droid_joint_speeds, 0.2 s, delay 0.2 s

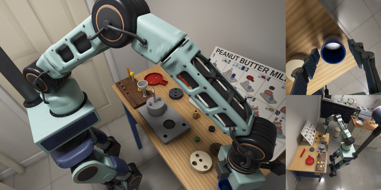R joints 56 59 -13 75 15 47 -41, 296 -540 51, 0 0 -100, -53 -85 0, 70. Torso joints 410. Base. Camera 50 -575 640, 36 65 -67, 79 -59 -16

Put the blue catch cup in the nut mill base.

[0.00, 0.01, 0.00, -0.01, 0.00, 0.01, 0.00, 0.64, 0.000, 0.000, 0.000, 0.00]
